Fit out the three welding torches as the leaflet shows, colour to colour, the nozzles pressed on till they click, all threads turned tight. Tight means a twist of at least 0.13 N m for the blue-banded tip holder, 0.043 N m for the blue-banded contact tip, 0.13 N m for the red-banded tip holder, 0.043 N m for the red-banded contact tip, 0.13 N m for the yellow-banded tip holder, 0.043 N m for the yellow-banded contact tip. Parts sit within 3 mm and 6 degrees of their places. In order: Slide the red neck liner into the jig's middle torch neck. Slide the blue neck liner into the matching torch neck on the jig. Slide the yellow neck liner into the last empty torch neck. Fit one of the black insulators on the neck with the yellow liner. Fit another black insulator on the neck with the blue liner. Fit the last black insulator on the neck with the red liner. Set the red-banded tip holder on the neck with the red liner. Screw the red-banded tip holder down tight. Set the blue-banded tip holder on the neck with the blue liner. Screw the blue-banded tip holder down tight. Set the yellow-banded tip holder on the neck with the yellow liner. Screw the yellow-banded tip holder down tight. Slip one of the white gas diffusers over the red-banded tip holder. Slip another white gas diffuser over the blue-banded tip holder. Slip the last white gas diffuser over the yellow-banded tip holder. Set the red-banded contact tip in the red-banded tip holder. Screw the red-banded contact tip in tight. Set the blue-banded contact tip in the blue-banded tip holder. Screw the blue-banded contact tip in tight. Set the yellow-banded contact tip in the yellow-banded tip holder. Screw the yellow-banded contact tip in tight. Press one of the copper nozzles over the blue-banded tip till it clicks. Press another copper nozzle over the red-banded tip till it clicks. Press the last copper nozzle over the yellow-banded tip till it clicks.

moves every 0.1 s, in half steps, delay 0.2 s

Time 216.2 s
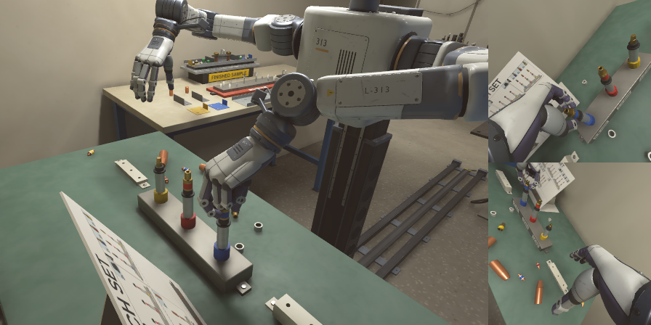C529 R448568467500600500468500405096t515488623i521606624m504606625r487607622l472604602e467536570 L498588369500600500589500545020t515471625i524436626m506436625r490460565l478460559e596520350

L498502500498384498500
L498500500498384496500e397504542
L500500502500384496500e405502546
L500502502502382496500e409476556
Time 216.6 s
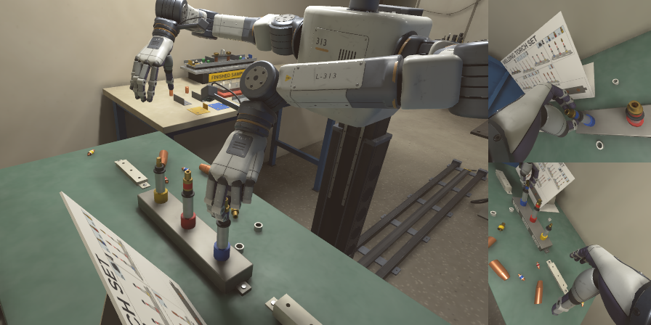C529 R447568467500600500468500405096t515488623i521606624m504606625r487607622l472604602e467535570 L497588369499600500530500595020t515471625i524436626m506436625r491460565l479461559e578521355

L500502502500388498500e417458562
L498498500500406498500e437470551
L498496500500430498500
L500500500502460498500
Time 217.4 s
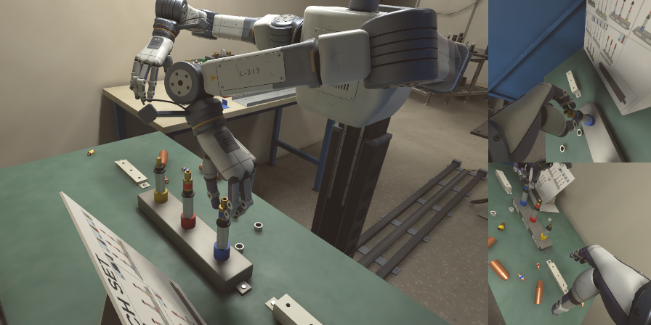C529 R447568467500600500468500405096t515488623i521606624m504606625r487607622l472604602e467535570 L497588369500600500426500567020t515471625i524436626m506436625r491460565l479461559e555517369

Lt500496500i499503500m500502501
Lt500493500i499506500m500504501
L500500498500502500500m500505500
L500500500500504500500t500498500m500506500
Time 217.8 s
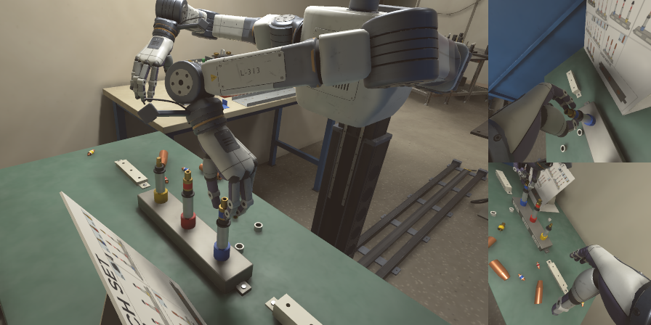C529 R448568467500600500468500405096t515488623i521606624m504606625r487607622l472604602e467535570 L497588369500600500426500567019t515470625i524436626m506436625r491460565l479461559e555517369

L500500500500510500500t501496499m500501499
L500500500500518500500t501489497i499505498m500503498
L500500500500534500500t502482494i499509497m500506496r500500497l500500498e514482494
L500500500500548500500t502478492i498511496m500509496
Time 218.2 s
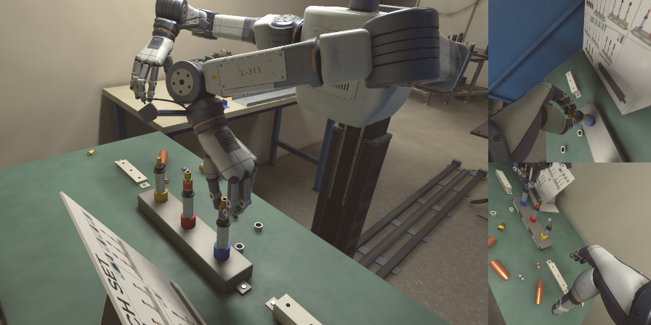C529 R448568467500600500468500405096t515488623i521606624m504606625r487607622l472604602e467535570 L497588369500600500428500570013t515468625i524439626m506440626r491460565l479461559e555517369

L500500500500558500500l501500497
L500500498500562502500t501485495i499508497m500506498r500500497l501499497
L500500498500566502500e540478479
L500500498500568500500r499500497l500500498
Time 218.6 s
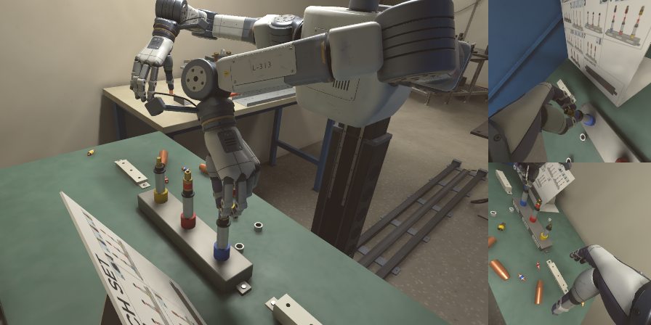C529 R448568468500600500468500405096t515488623i521606624m504606625r487607622l472604602e467536570 L497588369500600500453500588010t515466625i524440626m506441625r491460563l479461557e559514367

L500500500500568500500m500505498r499500497l500500498
L500500500500566500500t501483494i498508497m500506497l500500498
L500500500500566500500t501485495i498507498m500505498r500499498l500499498e552488477
L500500500500566500500r500499498l500499498
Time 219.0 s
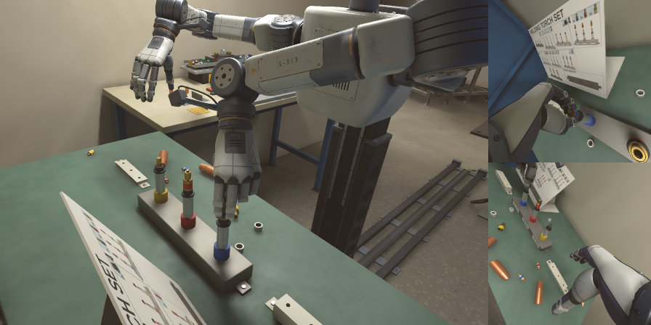C529 R448568467500600500468500405096t515488623i521606624m504606625r487607622l472604602e467536570 L497588369500600500498500600011t515466625i525440625m506441625r490460560l479461554e568510362

L500498500500566502500i498508498
L500498500500568502500e560500477
L500500498500568500500r500498499l500499499
L500500500500568500500
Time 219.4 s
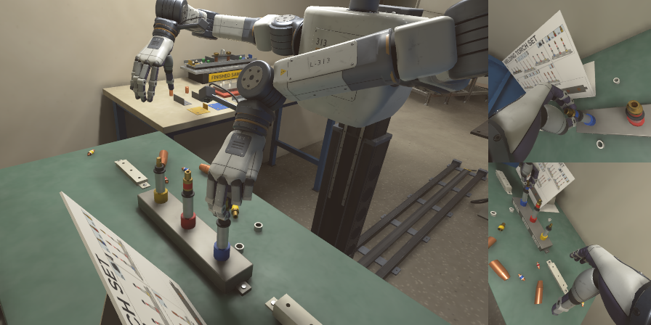C529 R448568467500600500468500405096t515488623i521606624m504606625r487607622l472604602e467536570 L497588369500600500544500590011t515466625i524440626m506440625r490459557l479460552e578509358

L500500500502566500500e556506483
L500500500502566500500t501483494i498509496m500506497r499499499
L500500500500568500500t501485496i499509497
L500500500500568502500m500505498e536502493
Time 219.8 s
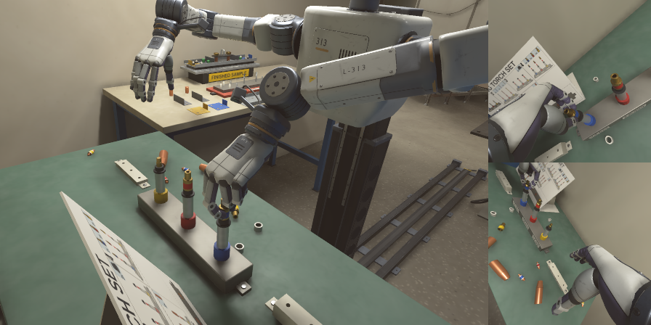C529 R448568467500600500468500405096t515488623i521606624m504606625r487607622l472604602e467535570 L498588369500600500580500560011t515466625i524440626m506441625r490458556l478459551e590510354

L500498500502568500500
L500498500500566500500
L498500502500566502500t498486495e518540488
L498500502500566502500
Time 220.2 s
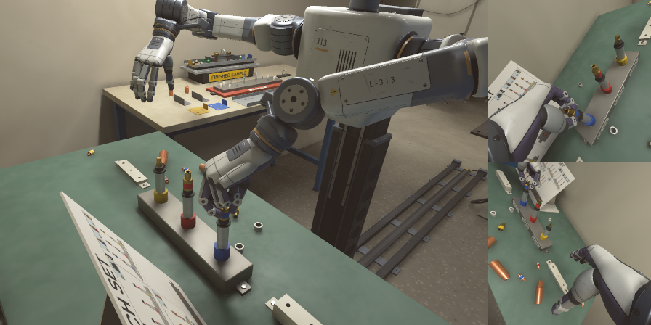C529 R448568467500600500468500405096t515488623i521606624m504606625r487607622l472604602e467535570 L498588369501600500599499517010t516465625i525440626m506441625r489457556l478458551e597510352

L500500500500568500500t497485494
L500500500500568500500t497484494m500506497
L500500500500570500500t496482494i497510497m500507497
L500498500500568500500t495481493i497511496m500507497
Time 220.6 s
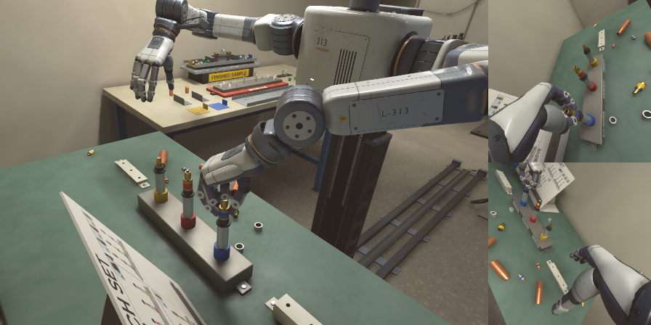C529 R448568467500600500468500405096t515488623i521606624m504606625r487607622l472604602e467535570 L498588369500600500596500471010t518465625i525441626m506441625r489457556l478458551e598519350

L500498500500570500500
L498498502500568500500t493482493
L500500502500486500500t492482493i498513495e510490500
Re500500500
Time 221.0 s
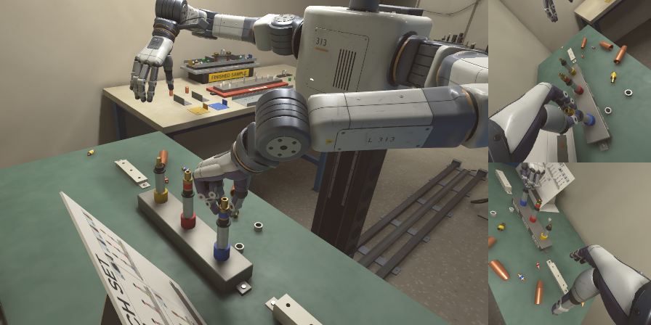C529 R447568467500600500468500405096t515488623i521606624m504606625r487607622l472604602e467535570 L497588368500600500572500430009t520464625i524439626m505442625r489457556l478458551e593529350

Li498512496m501503499e522492496
Re502492504
hold
Lt499487495i498509497m500504498
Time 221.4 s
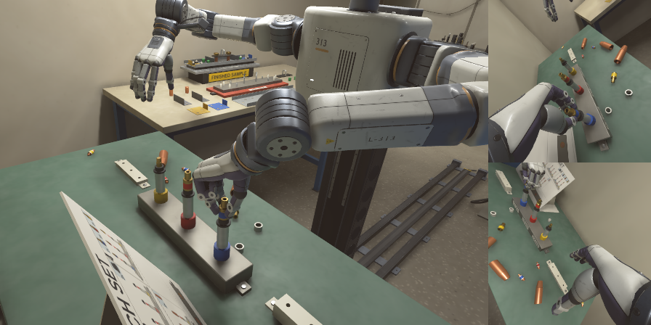C529 R448568467500600500468500405096t515488623i521606624m504606625r487607622l472604602e467535570 L497588368500600500576500435009t514465624i525440626m505442625r489457556l478458551e594527350

L504498506t500496499i499503499m500501499
L504498506500498500500t500501500i500499500m500499500e502490500
L504498506500490500500t500503500i500496500m500496500
L504500506500480500500t500505500i500495500m500494500r500500501
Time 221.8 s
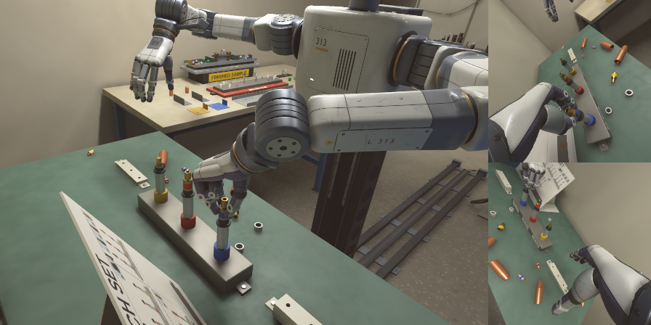C529 R447568467500600500468500405096t515488623i521606624m504606625r487607622l472604602e467535570 L497588368500600500576500435010t514466624i525439626m506442625r489457556l478458551e594529350

L502500504498464500500t501506500i499495500m500493500r500501502l500501501
L502500502498450500500i499498500m500494500r500502506l501502505
L500500500500442500500t501502499m500498500r500501504e516454504
L500500500500444500500r500501506
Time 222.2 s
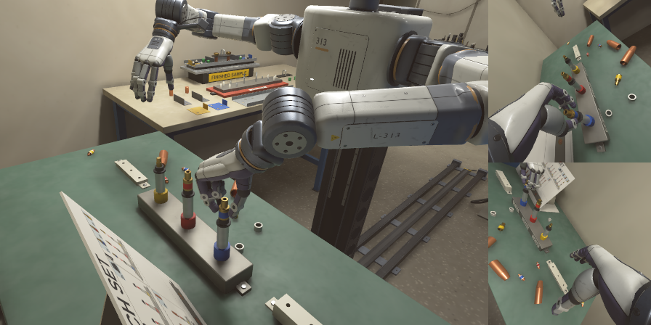C529 R448568467500600500468500405096t515488623i521606624m504606625r487607622l472604602e467535570 L498588369500600500584500446021t514471625i525435626m506436625r490458556l478459551e597526349

L500498500500454500500t500499500r500501505l501501503
L500498502500464500500
L500500500500480500500m501501500l500501502
L500500500500492500500r500500501l500500502
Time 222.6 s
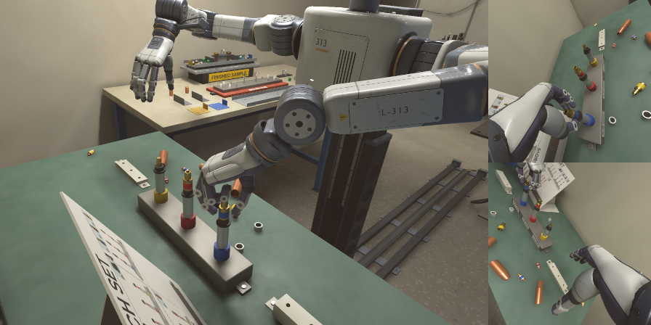C529 R448568467500600500468500405096t515488623i521606624m504606625r487607622l472604602e467536570 L498588369500600500598500481024t515473624i524434626m506434625r490460563l479461556e599517350

hold
Lr500500501
Lt500495500i499507500m500504501
L498502500
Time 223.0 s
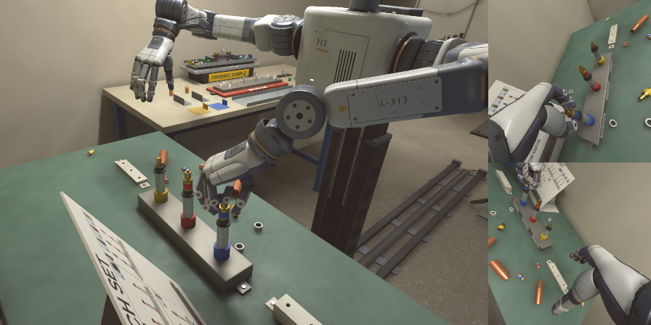C529 R448568467500600500468500405096t515488623i521606624m504606625r487607622l472604602e467536570 L498588369500600500600500490023t515472625i524434626m507435625r490460566l479462559e599515351

L498504498t500495500i500507499m500505500
Lt500495500i500507499m500501499
Lt500494498i500505498m499504498
Lt501483494i498508497m499508496r500499498l500499498
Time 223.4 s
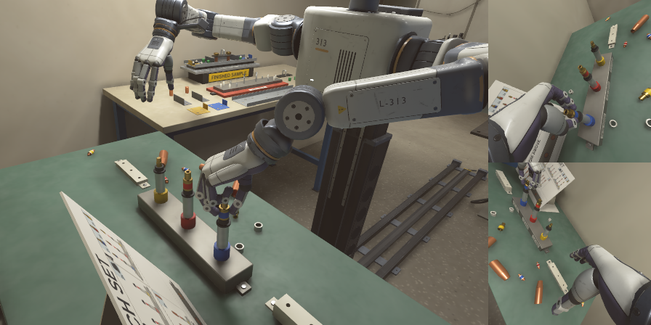C529 R448568467500600500468500405096t515488623i521606624m504606625r487607622l472604602e467536570 L497588369500600500600500490014t515468625i524440626m507438626r490460566l479461559e599516351

L500500498500502500500t503474489i497513495m499513495r500500497l501500497
L500500498500506500500t503473488i497514494m499514494l501499497
L500500498500510500500r500500497l501499497
L500500498500518500500i497514494r500500497
L500500498500522500500t501474489l500500498
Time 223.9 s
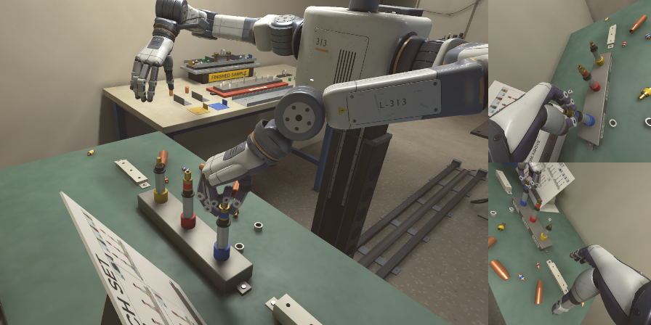C529 R448568467500600500468500405096t515488623i521606624m504606625r487607622l472604602e467536570 L498588369500600500599500488010t516465624i524442625m506440625r490460564l479461557e599516351

L500498498500524500500r500500497l500500498
L500500498500526500500
L498500498500526500500t500475489r500499497l500499498
L498500498500524500500e494516498
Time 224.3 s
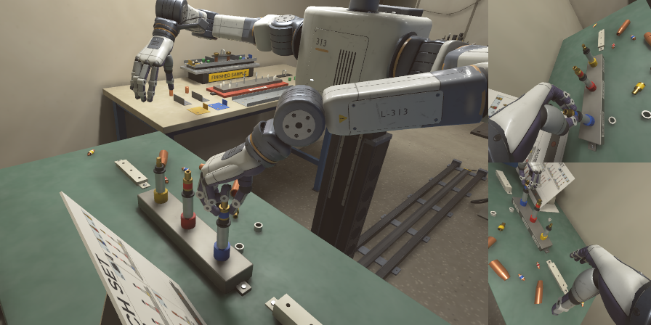C529 R448568467500600500468500405096t515488623i521606624m504606625r487607622l472604602e467536570 L498588369500600500597500475009t517465624i524442625m505440625r490460560l479460554e599519350

L500498498500524500500
L500498498500526500500t499474489r500499498l500499499
L498500498500526500500
L498498500500526500500t497475489i497515494m501511495r500499499l500499499
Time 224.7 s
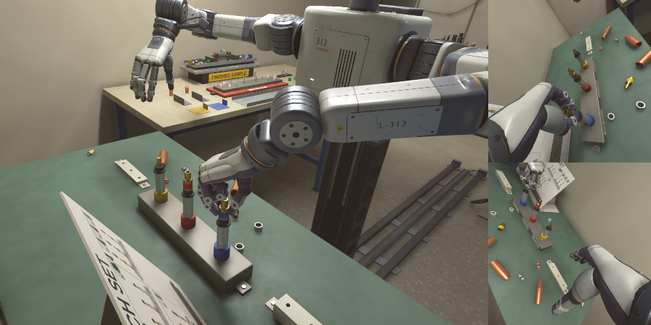C529 R448568467500600500468500405096t515488623i521606624m504606625r487607622l472604602e467535570 L498588369500600500591500459008t518465624i524442625m505441625r490459558l478459552e598523350

L500498500500524500500
L500500500500524500500t495475489r500498499e484506502
L500500502500526500500
L500498502500526500500t492475489
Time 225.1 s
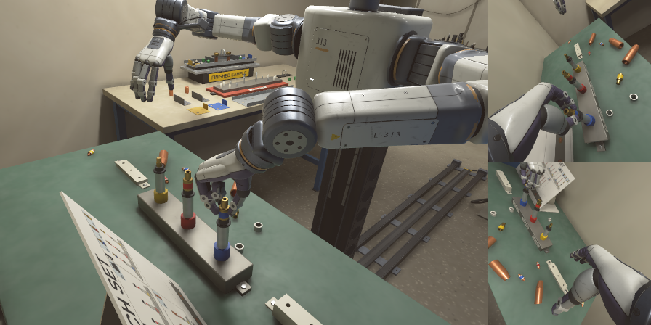C529 R448568467500600500468500405096t515488623i521606624m504606625r487607622l472604602e467535570 L498588369500600500582500443008t520464624i524441625m505442625r490458556l478458551e596527349

L500498502500520500500
L502498502500512500500
L500500500500498500500t490475489i496516494m501509496
hold
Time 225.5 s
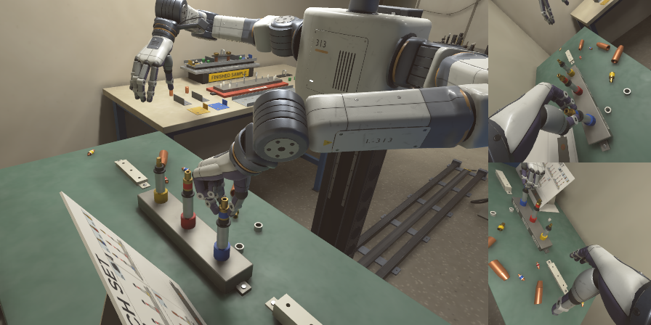C529 R447568467500600500468500405096t515488623i521606624m504606625r487607622l472604602e467536570 L497588368500600500573500432007t521464624i525441625m505443625r490456556l478458551e593528350

Lt489475489
L500500502
Lt488476489
Lt495482493i498513495m500506496
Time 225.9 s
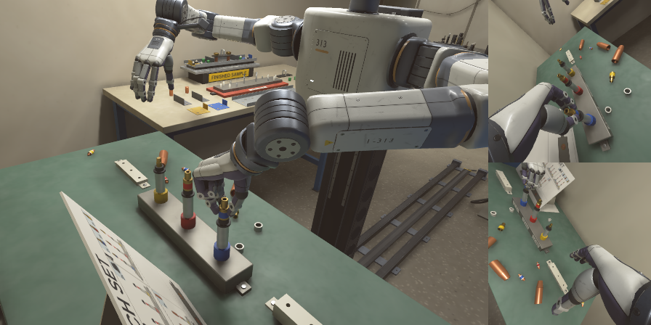C529 R448568467500600500468500405096t515488623i521606624m504606625r487607622l472604602e467536570 L497588368499600499573500432008t521464624i524440626m505442625r490456556l478458551e594528350

Lt496493498i499504499m500502499
Lt500501500i500499500m500499500
Lt500503500i499496500m500497500
Lt500505500i500495500m500494500
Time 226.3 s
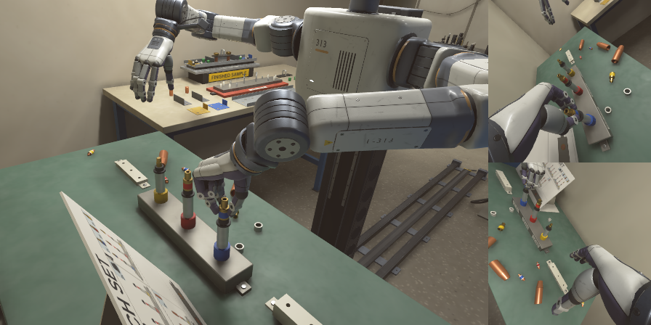C529 R448568467500600500468500405096t515488623i521606624m504606625r487607622l472604602e467536570 L497588369499600499573500432009t521465624i524440626m505442625r490456556l478458551e594528350

Lt496510500i500490499m501489500r500502504l501502502
Lt494510500i500493499m501490500r500501503l500501503
Lt495505500m501494500r500502506l501502506
Li500500501m501499500r500501503l500501504
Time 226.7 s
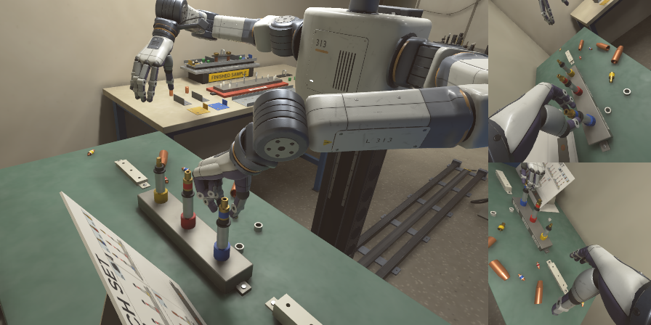C529 R448568467500600500468500405096t515488623i521606624m504606625r487607622l472604602e467536570 L497588369499600500573500432024t520473624i524433625m505434625r490458558l478459552e593528350

Lt499499500i500501500r500503504
Li500501500r500502503l500500502
Lr500501503
Lt499500500
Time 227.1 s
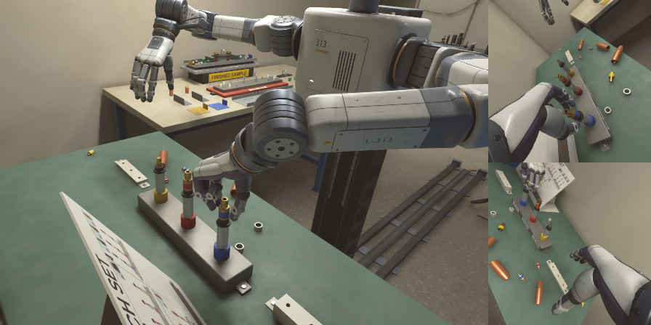C529 R448568467500600500468500405096t515488623i521606624m504606625r487607622l472604602e467536570 L497588369499600500573500432030t516476624i524431625m507431625r490460562l478461557e593528350

Lr500499502l500500502
hold
L500494500
L500486500l501500500
L500476500
L500468502500496500500
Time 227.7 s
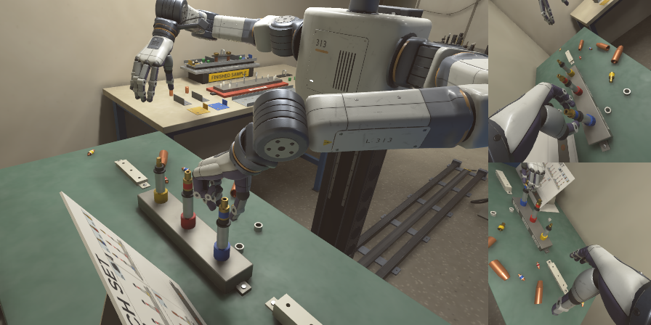C529 R448568467500600500468500405096t515488623i521606624m504606625r487607622l472604602e467536570 L497588369500600500573500432029t515475624i524432625m507431625r490460566l478461559e593528350

L502470514502490498500
L505482528506482496500
L507510550508472494500e512482500
L507536568510462492500e506478502
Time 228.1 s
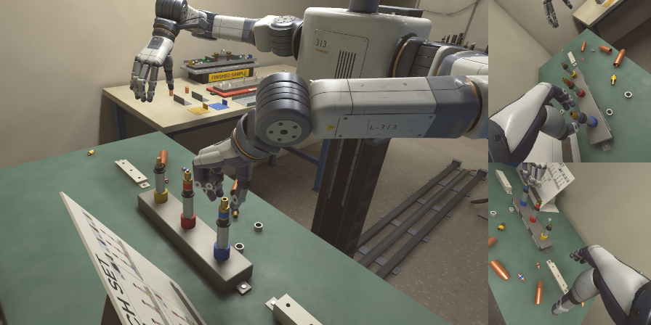C529 R448568467500600500468500405096t515488623i521606624m504606625r487607622l472604602e467536570 L497582370500600500575500434029t515475624i524432625m507431625r490460566l479460559e594526350

L510558584512456492500
L510570592514454494500
L510568588514456496500
L512564580514458496500e468486509
